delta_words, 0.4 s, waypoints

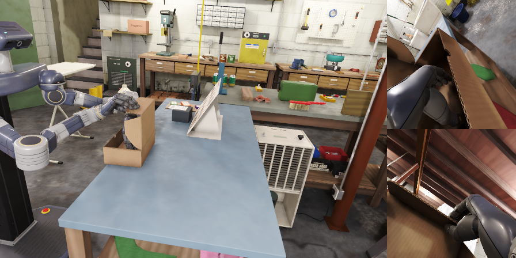R -216 336 1004, 97 21 -7, 21 -98 -1, 0, tips 15 39 124, 20 52 125, 4 52 124, -13 52 121, -28 51 109. L -256 558 1090, 25 97 -3, 2 2 100, 80, tips 13 2 124, 19 -93 126, 4 -93 126, -13 -95 121, -27 -93 108. Base. Camera 575, 3 38 92, 100 -7 0

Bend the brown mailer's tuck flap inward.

R right 5 down 11 near 1 tipright 1t503524489i500487494m501494497r501495498l500500500 L right 2 down 15 away 1 tipaway 1 tipleft 1 close 2t502498501i502500500m500500500r500500500l499497498 B500500500
